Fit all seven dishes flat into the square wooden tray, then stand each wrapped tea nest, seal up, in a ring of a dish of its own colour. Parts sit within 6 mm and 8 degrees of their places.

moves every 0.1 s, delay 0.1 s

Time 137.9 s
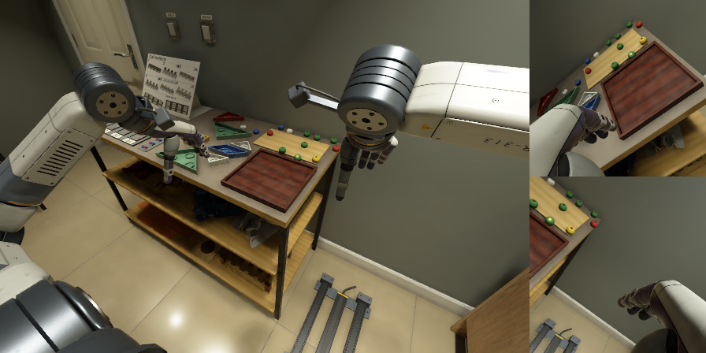C538 R537572337500600500552500585096t515488623i521606624m504606625r487607622l472604602e591524265 L450581360500600500448500415096t515512623i521394624m504394625r487393622l472396602e380580304

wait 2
Li501500500r500511501l500502501
Li502500500m501500500r500542494l502524507
Li502500500m502500500r502563467l506554496
Lr503550448l507560468
Ll505537455
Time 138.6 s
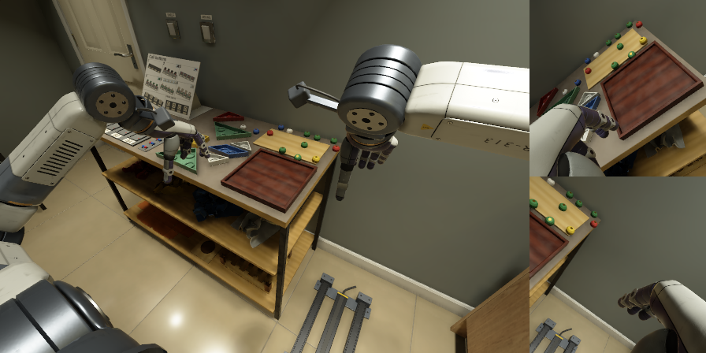C538 R537572337500600500552500585096t515488623i521606624m504606625r487607622l472604602e591524265 L450581360500600500448500415096t515512623i523395624m505394625r489451601l476439605e380580304

Ll501510466
Ll500500486
Lt500499500i500501500m500501500r500499495l500499494
R503500496 Lt500488501i500515501m500512500
R507500489500501500500
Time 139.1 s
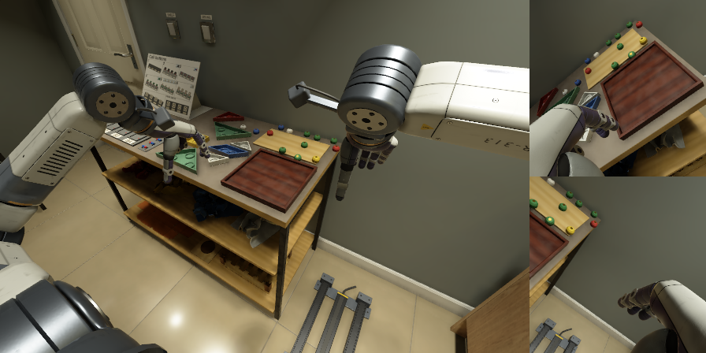C538 R537572337500600500552500585096t515488623i521606624m504606625r487607622l472604602e591524265 L450581360500600500448500415096t515511623i523396625m506395625r490460568l478461561e380580304

R513500480500503500500 Lt500486501i501513500m500512500
R517500473500504500500 Lt500488500i501511500m500512500
R518500470500504500500 Lt500487500i500512500m500512500
R518500469500504500500 Lt500488500i500512500m500512500
R515500472499503500500 Lt500489500i500512500m500512500
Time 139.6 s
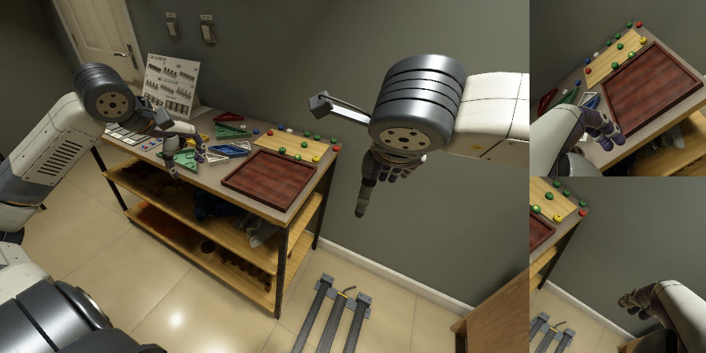C538 R544572325500600500557500582096t515488623i521606624m504606625r487607622l472604602e598523258 L450581360500600500448500415057t515489624i524420625m506416625r490460566l479461560e380580304

R512500476499503500500 Lt500490500i500512500m500512500
R507500485 Lt500491500i500512500m500512500
R503500493 Lt500490500i500505500m500512500
R501500499 Lt500490500i500505500m500505500
Lt500496500m500504500
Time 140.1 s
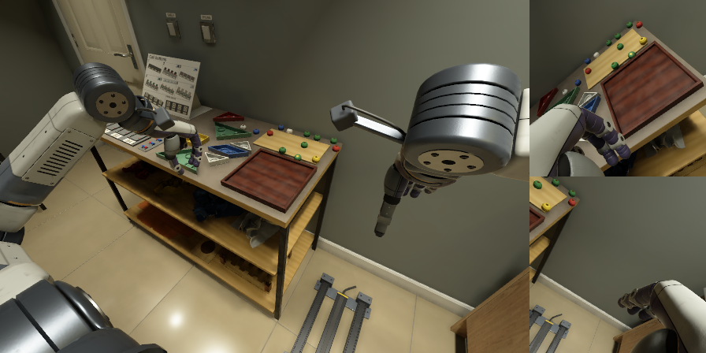C538 R548572316500600500559500580096t515488623i521606624m504606625r487607622l472604602e604522252 L450581360500600500448500415024t515474625i524435626m506435626r490460566l479461560e380580304

Lt500499500i500501500m500501500
R500499500 L500499500t501491497i499505498m500507498r500500499l500500499
R500494500e499494500 L500494500t500493498i499504499m500503498e500494500
R500486500e500485500 L500486500t501486496i499507498m500506497r500500497l501500497e500486500
R500478500e500478500 L500478500t501484494i499508497m500507497r500500497e500478500
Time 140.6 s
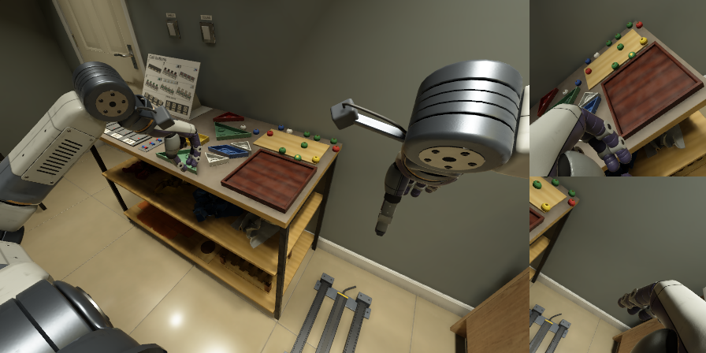C538 R548571316500600500559500580096t515488623i521606624m504606625r487607622l472604602e604523252 L450580360500600500448500415008t516464623i523441624m506441624r490460565l478461559e379580304

R500474499e500475500 L500473499t499507502i501496501m500496502r500500501l500500501e500474501
R500472499e499474499 L500472500t499512504l500500502e500473501
R500474500e499475500 L500474500e500475501
R500480501e500478501 L500481500e500479499
R500489500e500486502 L500490500e500488498
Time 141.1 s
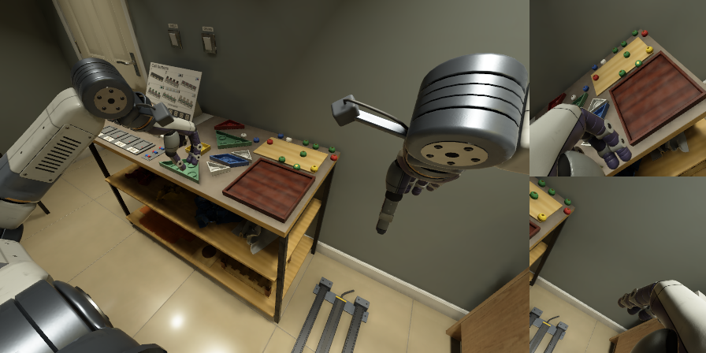C538 R548570316500600500559500580096t515488623i521606624m504606625r487607622l472604602e604523251 L450579360500600500448500415015t515468624i524439625m506438625r490460566l479461559e380580305

R500497500 L500497500
hold
hold
hold
hold
B501500500
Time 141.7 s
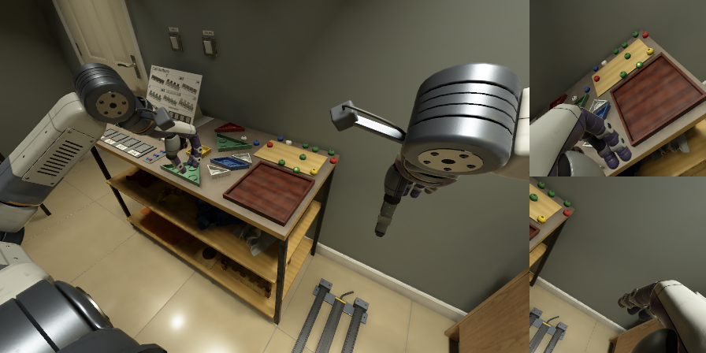C538 R548572316500600500559500580096t515488623i521606624m504606625r487607622l472604602e604522252 L450581360500600500448500415016t515468624i524438625m506437625r490460566l479461559e380580304

B505500500
B513500500
B522499500
B531499500
B539500500
